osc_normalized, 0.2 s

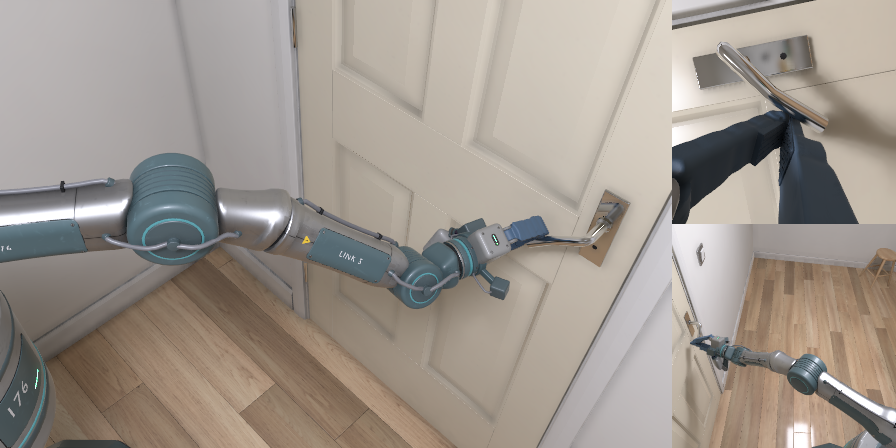R 958 255 979, 88 47 -5, -25 38 -89, 0. Camera 631 -477 1782, 0 67 -74, 100 1 0

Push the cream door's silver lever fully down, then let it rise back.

[-0.021, 0.028, 0.059, 0.070, 0.032, -0.026, 1.00]
